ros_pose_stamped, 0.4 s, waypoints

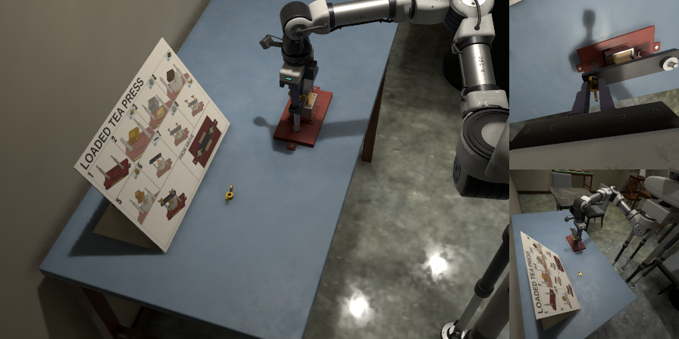R 707 -112 140, -1 1 -100, 15 -99 -1, 17. Base. Camera 236 787 1127, 35 -51 -78, -86 -51 -6
pose: {position: {x: 0.7074, y: -0.1116, z: 0.1397}, orientation: {x: -0.997, y: -0.073, z: 0.007, w: 0.003}}
gripper: {position: 0.0168}
base: {forward: 0.0000, left: 0.0000, turn_left: 0.000}

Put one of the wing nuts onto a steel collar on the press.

pose: {position: {x: 0.7084, y: -0.1126, z: 0.1398}, orientation: {x: -0.997, y: -0.071, z: 0.007, w: 0.001}}
gripper: {position: 0.0478}
